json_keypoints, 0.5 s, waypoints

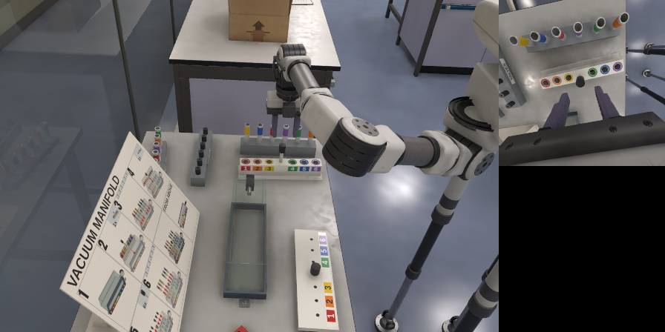R 636 -188 157, -1 -1 -100, -100 -6 1, 46. Base. Camera 724 775 827, 1 -77 -64, -100 -3 3
{"arm": {"points": [637.1, -187.3, 277.0, 669.0, -185.9, 156.7, 602.7, -189.9, 157.4]}, "base": [0.0, 0.0, 0.000]}

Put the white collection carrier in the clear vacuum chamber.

{"arm": {"points": [637.1, -194.5, 211.4, 670.0, -192.6, 91.3, 603.7, -196.6, 91.5]}, "base": [-0.2, 0.1, 0.000]}
